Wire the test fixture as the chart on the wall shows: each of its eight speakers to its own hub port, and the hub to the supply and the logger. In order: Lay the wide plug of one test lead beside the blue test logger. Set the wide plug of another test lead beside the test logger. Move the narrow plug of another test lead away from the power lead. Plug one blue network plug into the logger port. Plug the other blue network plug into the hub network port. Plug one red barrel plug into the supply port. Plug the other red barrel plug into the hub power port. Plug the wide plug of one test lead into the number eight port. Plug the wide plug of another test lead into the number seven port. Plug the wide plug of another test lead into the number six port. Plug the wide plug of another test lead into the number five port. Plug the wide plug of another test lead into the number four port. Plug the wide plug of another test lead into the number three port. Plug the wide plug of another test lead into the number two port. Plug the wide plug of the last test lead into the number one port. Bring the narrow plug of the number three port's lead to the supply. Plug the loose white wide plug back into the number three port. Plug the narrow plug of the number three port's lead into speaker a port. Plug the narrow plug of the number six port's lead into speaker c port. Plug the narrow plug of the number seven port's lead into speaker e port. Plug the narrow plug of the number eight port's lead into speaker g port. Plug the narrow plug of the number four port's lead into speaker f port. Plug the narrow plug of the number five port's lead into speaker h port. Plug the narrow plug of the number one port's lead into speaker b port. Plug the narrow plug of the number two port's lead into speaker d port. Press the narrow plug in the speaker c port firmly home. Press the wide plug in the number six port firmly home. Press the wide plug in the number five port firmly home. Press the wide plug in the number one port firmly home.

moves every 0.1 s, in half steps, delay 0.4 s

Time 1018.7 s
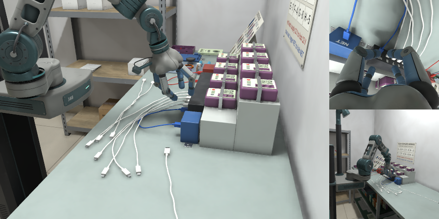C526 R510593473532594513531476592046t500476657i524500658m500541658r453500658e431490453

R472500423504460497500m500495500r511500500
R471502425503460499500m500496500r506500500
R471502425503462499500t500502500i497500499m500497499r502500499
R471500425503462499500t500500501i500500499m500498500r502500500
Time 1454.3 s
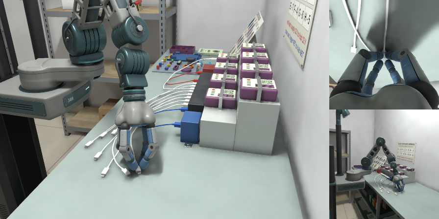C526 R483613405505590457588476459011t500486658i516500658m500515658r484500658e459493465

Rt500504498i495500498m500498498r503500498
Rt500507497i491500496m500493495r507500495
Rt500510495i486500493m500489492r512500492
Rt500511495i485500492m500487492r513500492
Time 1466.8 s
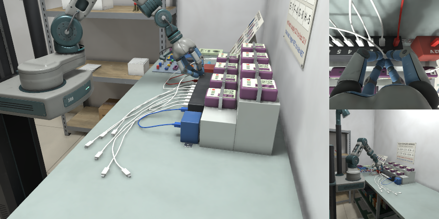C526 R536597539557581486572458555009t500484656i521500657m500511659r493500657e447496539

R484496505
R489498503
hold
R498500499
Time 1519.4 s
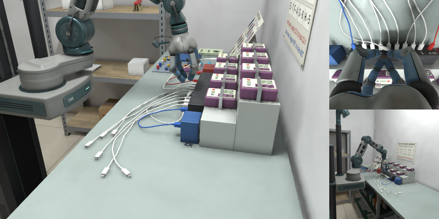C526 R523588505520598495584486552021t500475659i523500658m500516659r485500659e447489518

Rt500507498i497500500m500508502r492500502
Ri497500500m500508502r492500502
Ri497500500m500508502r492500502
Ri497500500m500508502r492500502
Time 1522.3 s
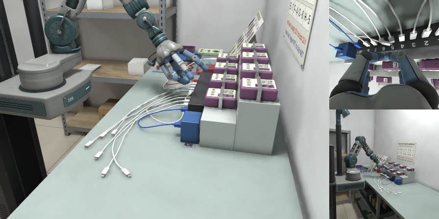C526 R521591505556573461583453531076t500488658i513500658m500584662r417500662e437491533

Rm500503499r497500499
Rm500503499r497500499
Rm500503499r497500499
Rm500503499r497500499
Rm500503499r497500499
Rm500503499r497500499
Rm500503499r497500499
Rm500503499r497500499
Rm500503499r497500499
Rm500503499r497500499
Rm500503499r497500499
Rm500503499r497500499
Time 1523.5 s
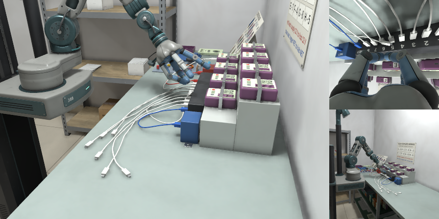C526 R521591505556573461583453531087t500488658i513500658m500594659r407500659e437491533

Rm500503499r497500499
Rm500503499r497500499
Rm500503499r497500499
Rm500503499r497500499
Rm500503499r497500499
Rm500503499r497500499
R500502500m500503499r497500499
R502504501m500503499r497500499
R504510500501500498500m500503499r497500499
R508516497m500503498r497500498
R511522497501500498500
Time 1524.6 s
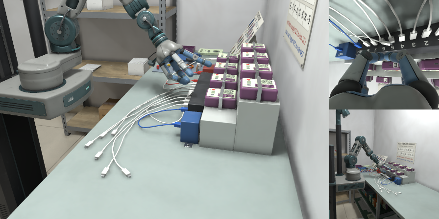C526 R521591505556573461583453531093t500488658i513500658m500600656r400500656e437491533

R513524497503500499500m500503498r497500498
R513524497m500503498r497500498
R508520497501500498500
R504514500m500503498r497500498
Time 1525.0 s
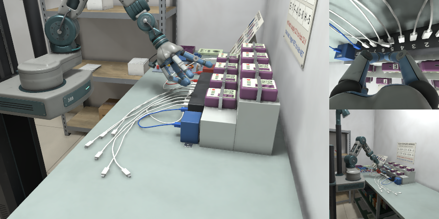C526 R523594505556573461582453531097t500488658i513500658m500604654r396500654e441493533

R502510501m500503498r497500498
R501508498
R501508498m500503498r497500498
R500508500
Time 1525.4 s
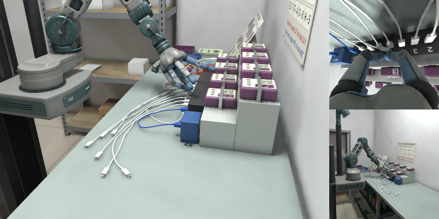C526 R525598505557573462582452530099t500488658i513500658m500607652r394500652e444495533

R500506500m500503498r497500498
Ri498500500m500503498r497500498
Ri498500500
R500502500i497500500m500503498
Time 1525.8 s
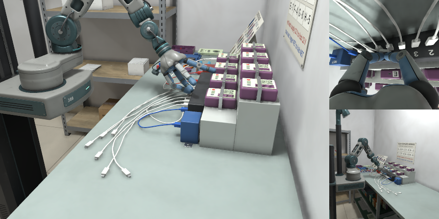C526 R525601505557573462582451530103t500488658i513500658m500610650r390500650e446496533

Rr499500499
hold
Ri500500499m500501499
hold
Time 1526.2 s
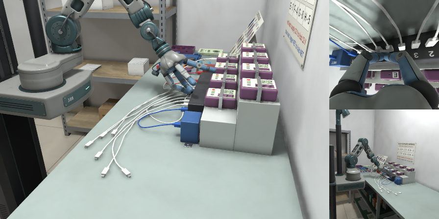C526 R525601505557573462582451530106t500488658i511500658m500613647r387500648e446496533

Ri501500500
R498502499500496500500
R493502501500492500500
R490502502502488501500
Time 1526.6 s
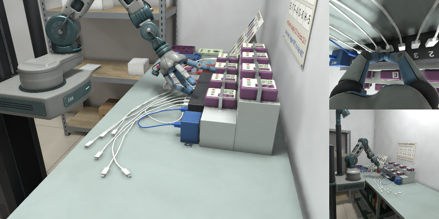C526 R525601505557573462582451530107t500488658i511500657m500615646r387500647e446497533

R488502501502486501500
R488502501500484500500
R488502501500484500500
R487502503500484500500
R488504501500484500500
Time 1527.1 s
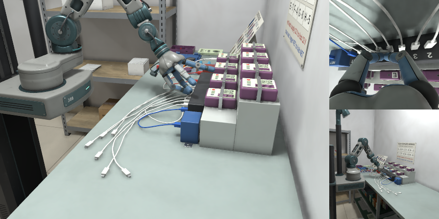C526 R524601505559573465580451534108t500488658i512500658m500615646r387500647e445495532

R488504501500484500500
R488502501500486500500
R488502501502488501500
R493502501502490501500
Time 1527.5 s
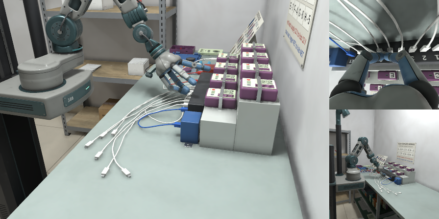C526 R521602506563573473575452545108t500488658i512500658m500615646r387500647e443493528

R495502502500492500500
hold
R498500499
hold
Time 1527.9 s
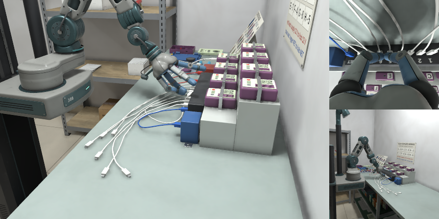C526 R519602506565573479571452551108t500488658i512500658m500615646r387500647e442492526

hold
R500496500500502500500
R503492499500506500500
R509488500500512500500
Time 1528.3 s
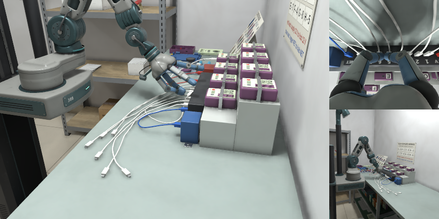C526 R518602507566573481569452554108t500488658i512500658m500615646r387500647e442491525

R514486498500518500500
R520488497500522500500
R522490496500524500500
R522496496500522500500
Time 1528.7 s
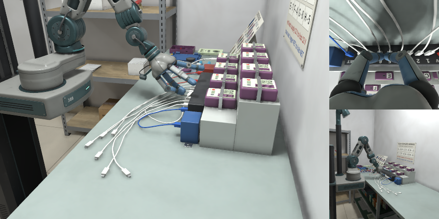C526 R518602506565573480570452553108t500488658i512500658m500615646r387500647e441491525

R519500498500518500500
R512504499500510500500
R504506500498504499500
R501506498
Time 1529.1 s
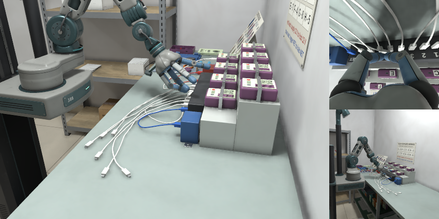C526 R522599505562573471577451541108t500488658i512500658m500615646r387500647e442492529

R501508498
R501508498
R501508498
Ri499500500
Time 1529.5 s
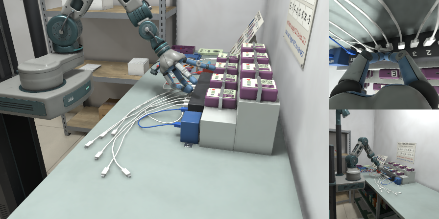C526 R525600505559573465580451534108t500488658i512500658m500615646r387500647e445495532

R500506500
hold
Ri501500500
hold
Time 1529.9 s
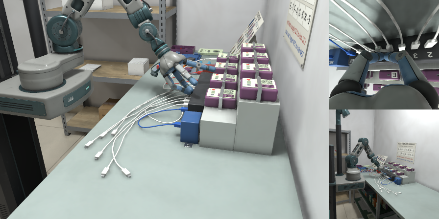C526 R525601505559573465580451534108t500488658i511500658m500615646r387500647e446496532

Rt500500499i502500500
hold
R500504500502498501500
R497502501502496501500t500500501i501500501
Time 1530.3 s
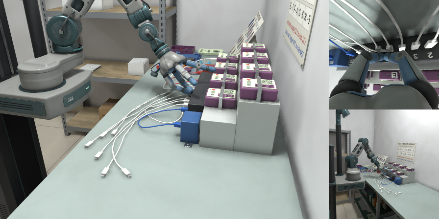C526 R525601505559572465580451534108t500488658i511500657m500615646r387500647e447496532

R493502501500492500500i499500501
R489502503500490500500
R487504503499488502500
R487504503499486502500i501500500
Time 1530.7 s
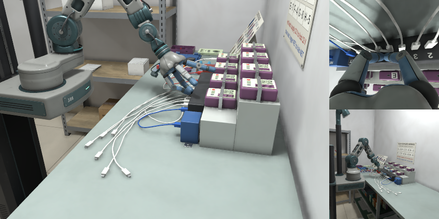C526 R525602505559573466580451535108t500488657i511500657m500615646r387500647e446495531

R486504502502486501500i501500500
R487504500502486501500e488498485
R488504501500486500500
R487504503500486500500
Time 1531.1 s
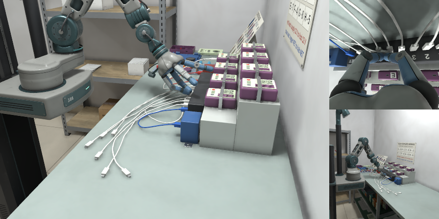C526 R523602505562572469578451540108t500488658i511500658m500615646r387500647e445494530

R490504502500488500500
R491502500500490500500
R493502501502492501500
R496500500502494501500
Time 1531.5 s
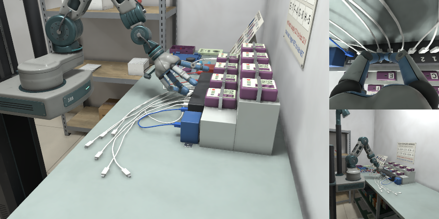C526 R521602506564573476573451548108t500488658i512500658m500615646r387500647e443493527

hold
hold
hold
R499498497
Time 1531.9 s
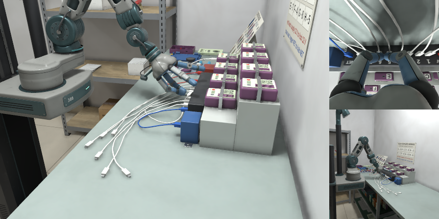C526 R519603506566573481569451553108t500488658i512500658m500615646r387500647e442492524

R499494493500498500500
R499490488
R500488482500496500500
R504486479
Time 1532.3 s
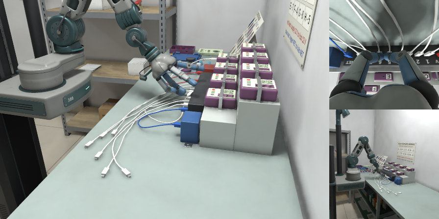C526 R519603506566573482569451554108t500488658i512500658m500615646r387500647e442492524

R508488475500496500500e489500486
R515492476
R518496478
R519502480
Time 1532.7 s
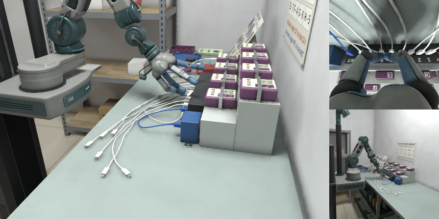C526 R519601504566573483568451555108t500488658i512500658m500615646r387500647e441490522

R517504484
R509504491
R505508494
R504510497
